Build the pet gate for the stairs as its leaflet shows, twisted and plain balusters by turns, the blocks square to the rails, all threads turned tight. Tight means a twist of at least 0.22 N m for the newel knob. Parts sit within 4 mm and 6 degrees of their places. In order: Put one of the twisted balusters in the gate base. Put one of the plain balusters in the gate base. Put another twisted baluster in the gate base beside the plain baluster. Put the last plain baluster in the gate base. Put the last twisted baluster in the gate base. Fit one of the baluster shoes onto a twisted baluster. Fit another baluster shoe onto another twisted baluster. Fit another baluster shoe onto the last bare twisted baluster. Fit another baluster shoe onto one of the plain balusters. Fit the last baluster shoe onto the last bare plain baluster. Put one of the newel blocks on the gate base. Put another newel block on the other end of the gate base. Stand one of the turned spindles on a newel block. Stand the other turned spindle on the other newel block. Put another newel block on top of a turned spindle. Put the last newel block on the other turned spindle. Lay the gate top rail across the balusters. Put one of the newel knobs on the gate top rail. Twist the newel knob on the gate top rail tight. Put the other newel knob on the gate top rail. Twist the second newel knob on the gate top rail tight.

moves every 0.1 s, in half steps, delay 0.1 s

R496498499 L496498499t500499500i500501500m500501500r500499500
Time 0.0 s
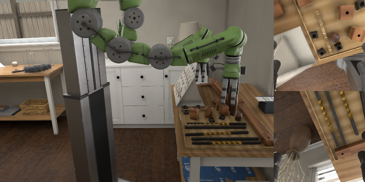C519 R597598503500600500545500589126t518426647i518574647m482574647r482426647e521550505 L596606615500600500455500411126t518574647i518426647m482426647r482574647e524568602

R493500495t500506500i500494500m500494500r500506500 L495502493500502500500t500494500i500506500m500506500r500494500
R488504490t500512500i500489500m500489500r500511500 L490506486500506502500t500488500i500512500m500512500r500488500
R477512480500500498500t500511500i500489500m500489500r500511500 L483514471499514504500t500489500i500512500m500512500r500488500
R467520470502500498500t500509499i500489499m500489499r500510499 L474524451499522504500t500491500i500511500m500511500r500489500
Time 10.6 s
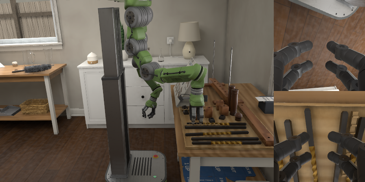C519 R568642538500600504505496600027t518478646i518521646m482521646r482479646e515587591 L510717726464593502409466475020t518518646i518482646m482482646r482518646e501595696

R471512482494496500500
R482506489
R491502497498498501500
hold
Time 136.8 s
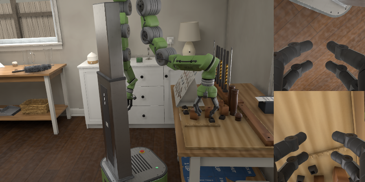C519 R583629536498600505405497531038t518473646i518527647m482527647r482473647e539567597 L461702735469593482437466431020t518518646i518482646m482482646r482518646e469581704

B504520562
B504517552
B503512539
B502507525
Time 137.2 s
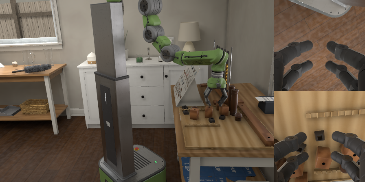C519 R602629566497600504401497512038t518473646i518527647m482527647r482473647e548567617 L445702739473593477450466420020t518518646i518482646m482482646r482518646e459581710

B501503511
hold
hold
hold
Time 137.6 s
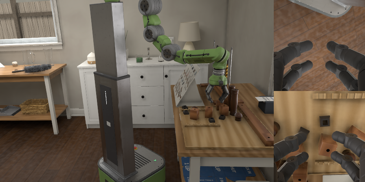C519 R605629574497600504400497508038t518473646i518527647m482527647r482473647e549567623 L441702740474593476454466418020t518518646i518482646m482482646r482518646e457581711

hold
hold
R496504500498500499500t500498500i500502500m500503500r500498500
R493516496494498499500
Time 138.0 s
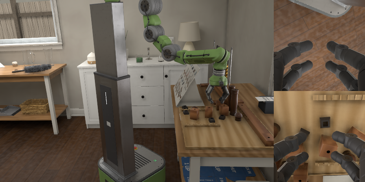C519 R605629574497600504400497508038t518473646i518527647m482527647r482473647e549567623 L441702739474593476454466418020t518518646i518482646m482482646r482518646e457581711

R488536489489498499500t500498500m500502500
R483552484485496499500
R480558483483496498500
R479554484484496496500
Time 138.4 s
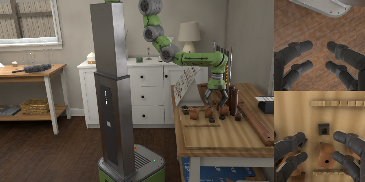C519 R603637571498600497400498506042t518471647i518529647m482529647r482471647e547570624 L441702739474593476454466418020t518518646i518482646m482482646r482518646e457581711

R482540491488496496500
R487524495492498498500
R492510498
hold
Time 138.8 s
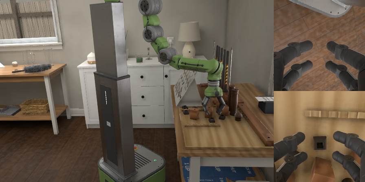C519 R600646569500599489400500504042t518471647i518529647m482529647r482471647e544573627 L441702739474593476454466418020t518518646i518482646m482482646r482518646e457581711

R500500500498498499500
hold
R499498502
hold
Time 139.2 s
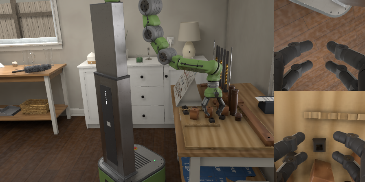C519 R600646568500599488400500503042t518471647i518529647m482529647r482471647e543573627 L441702739474593476454466418020t518518646i518482646m482482646r482518646e457581711

hold
R497506501
R498516499
R499530497
R499538497500502500500
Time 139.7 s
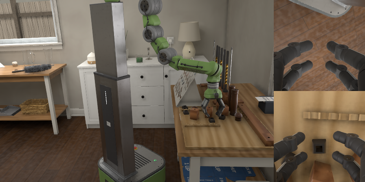C519 R600649568500599488400500503042t518471647i518529647m482529647r482471647e544573627 L441702739474593476454466418020t518518646i518482646m482482646r482518646e457581711

R499538497
R498532499
R498520499
R497510501
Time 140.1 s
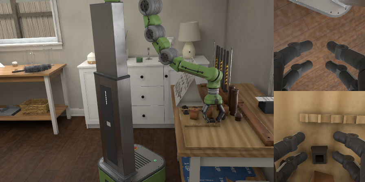C519 R600657568499599488400500504042t518471647i518529647m482529647r482471647e545573625 L441702739474593476454466418020t518518646i518482646m482482646r482518646e457581711

R499502502
hold
hold
Rt500505500i500494500m500494500r500506500
Rt500511500i500489500
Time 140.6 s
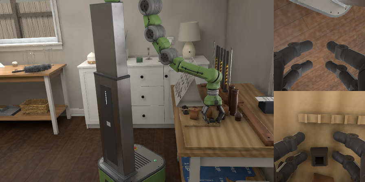C519 R600657568500599488400500504042t518471647i518529647m482529647r482471647e546573625 L441702739474593476454466418020t518518646i518482646m482482646r482518646e457581711

Rt500507500i500494500m500494500r500506500
Rt500505500i500494500m500494500r500506500
Rt500503500i500495499m500495499r500505499
Rt500511496i500483494m500483494r500517494
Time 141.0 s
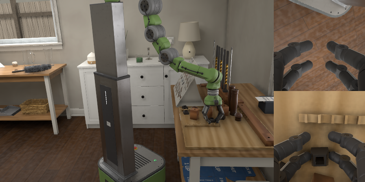C519 R600657568500599488400500504025t518480647i518521647m482522647r482478647e546573625 L441702739474593476454466418020t518518646i518482646m482482646r482518646e457581711

Rt500518492i500473487m500472487r500528487
Rt500498501i500503501m500497500r500502500
R499494502
R499488502r500502501
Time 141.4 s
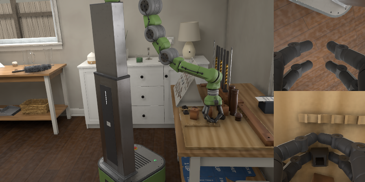C519 R600657568500599488400500504004t518488644i518508643m482521647r482479647e546573625 L441702739474593476454466418020t518518646i518482646m482482646r482518646e457581711

R499478502m500495500r500504500
R500464500m500495499r500505499
R507450499498502499500
R519436494499504497500m500494498r500506498
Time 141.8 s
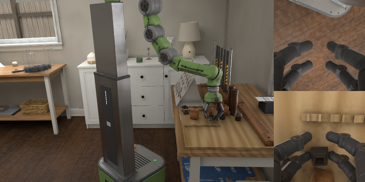C519 R600652567500599487400500504020t518482647i518518646m482521648r482478648e545573626 L441702739474593476454466418020t518518646i518482646m482482646r482518646e457581711

R536428492498504495500
R555422490497506492500m500493498r500507498
R568420495498508490500
R576420502498510490500r500508497
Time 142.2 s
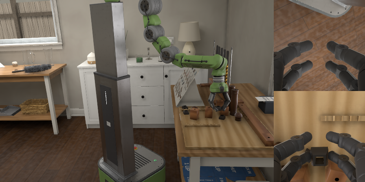C519 R610637566504599486400505508021t518482647i518518646m482521647r482479648e547571625 L441702739474593476454466418020t518518646i518482646m482482646r482518646e457581711

R579424510498510490500m500492498
R580426520501510489500m500492497r500508497
R579428530503512490500m500491497r500509497
R578432541505514494500
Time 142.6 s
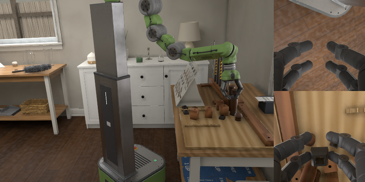C519 R627621568510598485402513516021t518482647i518518646m482521647r482479647e556565622 L441702739474593476454466418020t518518646i518482646m482482646r482518646e457581711

R576440553506516497500m500490497
R573446563506518497500r500510497
R568450572508522497500
R563452578510522498500m500489497r500511497
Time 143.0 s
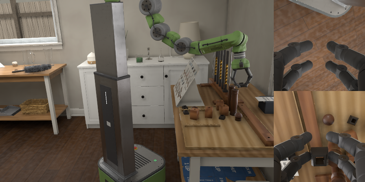C519 R643609580511599488405514529021t518482647i518518646m482521647r482479647e567558623 L441702739474593476454466418020t518518646i518482646m482482646r482518646e457581711

R557456584510522498500m500489496
R550460590510524498500
R546460594511524501500m500488496r500512496
R543460595509522500500
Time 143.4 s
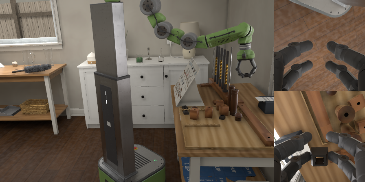C519 R656600599510599493412512546021t518482647i518518646m482520647r482479647e577552627 L442702739474593476454466418020t518518646i518482646m482482646r482518646e457581711

R537460596509522500500m500488496r500513496
R531462600509522500500
R527462603508524502500m500487496r500514496
R523462602508524502500
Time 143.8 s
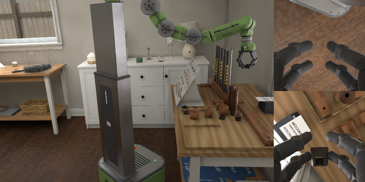C519 R664592620508600497421508560021t518482647i518518646m482520647r482479647e584546635 L442702740474593476454466418020t518518646i518482646m482482646r482518646e457581711

R519462602510522503500r500514495
R515462605510522503500m500486496r500515495
R510462605508522502500
R506462605506522501500m500485495r500515495
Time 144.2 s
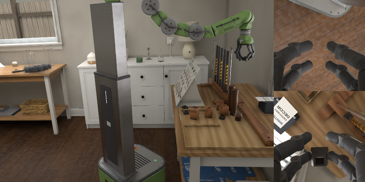C519 R669585642506600502432503573021t518482647i518518646m482521647r482480647e589541644 L442702740474593476454466418020t518518646i518482646m482482646r482518646e457581711

R501462605507524504500
R499462606506524505500r500516495
R493462607504524505500m500484495
R489462607504522505500r500516494
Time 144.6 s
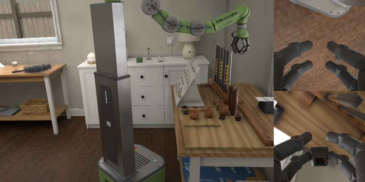C519 R669577665503600505446498584021t518482647i518518646m482521647r482480647e593535653 L442702740474593476454466418020t518518646i518482646m482482646r482518646e457581711

R485462605504522505500m500484494
R481462605504524505500m500483494r500517494
R477462603503524506500
R473462603502524505500
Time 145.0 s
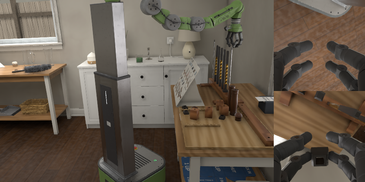C519 R667570688501600507462494592021t518482647i518518646m482521647r482480647e594530665 L442702740474593476454466418020t518518646i518482646m482482646r482518646e457581711

R467464602502526505500m500482494r500517494
R463466600501526507500m500482493
R458470598498526508500r500518494
R450480596495526509500m500481493
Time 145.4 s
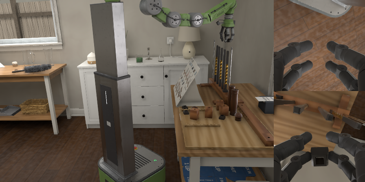C519 R660563710497600507480492598021t518482647i518518646m482520647r482480647e594524676 L442702740474593476454466418020t518518646i518482646m482482646r482518646e457581711

R447494583493526510500r500518493
R449510568490524511500r500519493
R458524546491520509500m500481493
R471532525495512506500
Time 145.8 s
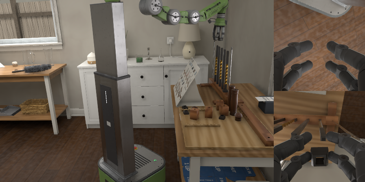C519 R650563727491600502499498600021t518482647i518518646m482520647r482480647e591519687 L441702740474593476454466418020t518518646i518482646m482482646r482518646e457581711

R484528510498506504500m500480493
R491518500m500480492r500520492
R495510497
R497502496500500500500
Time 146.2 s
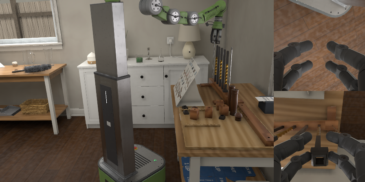C519 R647569729488599500503500600021t518482647i518518646m482520647r482480647e590522690 L441702740474593476454466418020t518518646i518482646m482482646r482518646e457580711

R496498498m500479492
Rr500521492
hold
hold
Rm500478491
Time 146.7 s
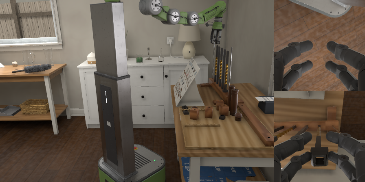C519 R647569729488599500503500600021t518482647i518518646m482520647r482480647e590522690 L441702740474593476454466418020t518518646i518482646m482482646r482518646e457581711

R497496494r500522491
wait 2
Rm500477491
hold
Rr500523491
hold
R495500497m500476490
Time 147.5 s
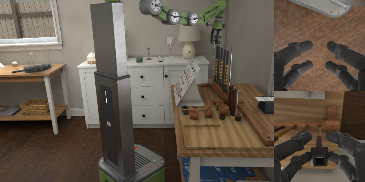C519 R647569728488599500503500600021t518482647i518518646m482520647r482480647e589522689 L441702740474593476454466418020t518518646i518482646m482482646r482518646e457581711

R496504495r500523490
R496508495503500499500r500524490
R497510496
R497510496m500475490
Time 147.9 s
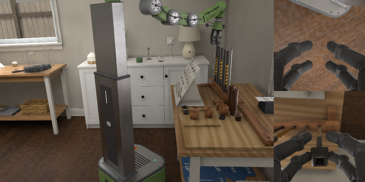C519 R647570728488599501503499600021t518482647i518518646m482520647r482480647e589524689 L441702740474593476454466418020t518518646i518482646m482482646r482518646e457580711

R496508498
R496510498
R496508498r500525490
R496504498
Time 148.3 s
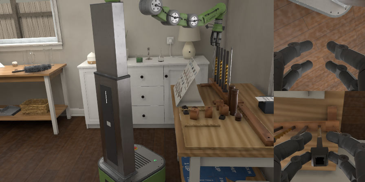C519 R647573728488599501503499600021t518482647i518518646m482520647r482480647e589526688 L441702740474593476454466418020t518518646i518482646m482482646r482518646e457581711

Rm500474489
Rr500525489
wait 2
R496504498m500473489r500526489
R496512498499500497500
